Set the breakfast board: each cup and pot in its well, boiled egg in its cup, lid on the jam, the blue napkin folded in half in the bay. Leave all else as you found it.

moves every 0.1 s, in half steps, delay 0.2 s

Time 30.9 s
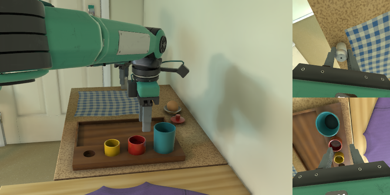C523 R505588410500600500519501402045e460516329 L478608548500600500468500405029e398552597

R576494490
R558504493
R536512496
R518512497e511504517
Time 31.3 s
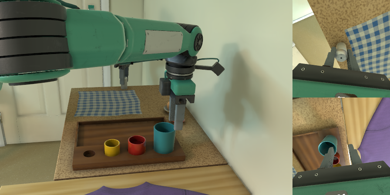C523 R524586407499600500519501402039e465518335 L478608548500600500468500405029e398552597

R506506498
hold
hold
hold
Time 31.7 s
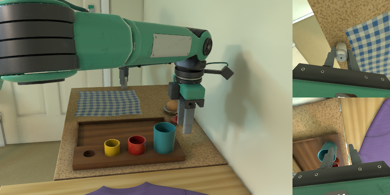C523 R528588407500600500519500402039e467519338 L478608548500600500468500405029e398552597

hold
hold
L498500500
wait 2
L497486490
L497472476
L495466448
L491470420
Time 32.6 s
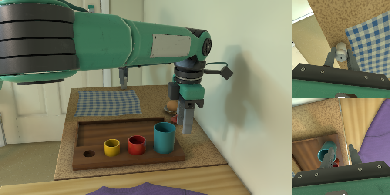C523 R528589407500600500519500402039e467519338 L478607547500600500468500405029e398551597

L492478398e556494471
L491486384
L489490380
L487492379500500498500
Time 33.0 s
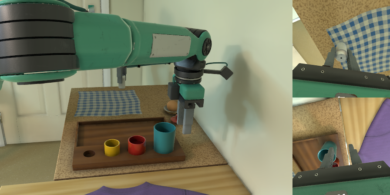C523 R528588407500600500519500402039e467519338 L476601531500600500468500405029e406550593

L489492378
L489492378e578500431
L487492379
L487492379
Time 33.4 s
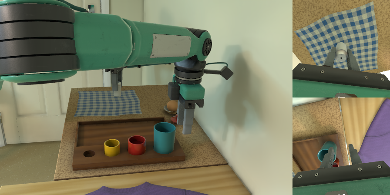C523 R528589407500600500519500402039e467519338 L474600504501600500468501405029e422552581

L489492378
L489492380
L489492380
L487492381e554496399
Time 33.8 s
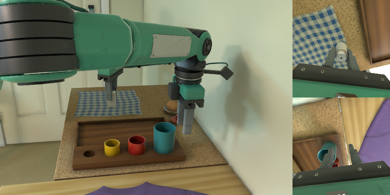C523 R528589407500600500519500402039e467519338 L472599477500600501468501405029e438552564

L487492381500502500500e550492391
L487492381e542496389
L489492380e533500388
L489492382e526496390
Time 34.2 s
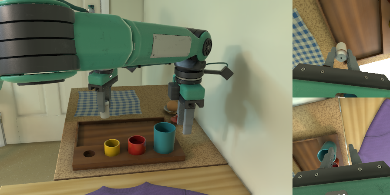C523 R528589407500600500519500402039e467519338 L469597451500600501467501405029e450551541

L488496393
L488500405
L491506420
L492510440
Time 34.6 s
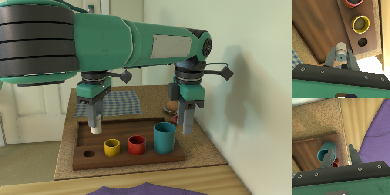C523 R528589407500600500519500402039e467519338 L467596425500600501467501406029e456550516

L494514462
L497516480
L498510492
hold
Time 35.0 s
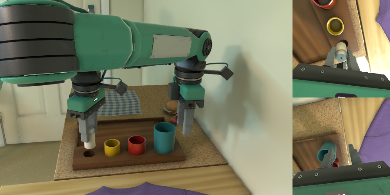C523 R528589407500600500519500402039e467519338 L465599410500600501467501406029e457552502

hold
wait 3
L498498504
hold
hold
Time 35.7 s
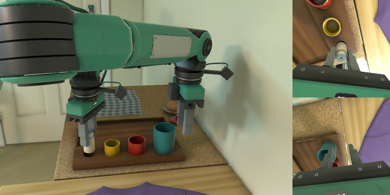C523 R528589407500600500519500402039e467519338 L465601409500600501467501406029e457553501

hold
L498508500
L498518500498498500500
L498522502
L498520502
